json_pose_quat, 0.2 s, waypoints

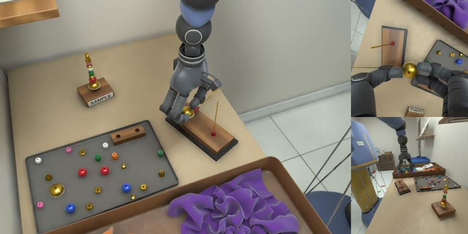R 670 -154 145, 2 1 -100, 77 64 2, 27, tips 0 -26 159, 15 24 160, -15 24 160. Base. Camera 787 453 820, -9 -66 -75, -99 13 1
{"arm": {"position": [0.670, -0.154, 0.145], "rotation": [0.007, 0.423, 0.906, 0.007], "gripper": 0.027, "thumb": [0.000, -0.026, 0.159], "index": [0.015, 0.024, 0.160], "middle": [-0.015, 0.024, 0.160]}, "base": [0.000, 0.000, 0.000]}

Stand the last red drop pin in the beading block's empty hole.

{"arm": {"position": [0.629, -0.160, 0.172], "rotation": [0.001, 0.423, 0.906, 0.003], "gripper": 0.012, "thumb": [0.000, -0.023, 0.158], "index": [0.015, 0.022, 0.159], "middle": [-0.015, 0.021, 0.159]}}
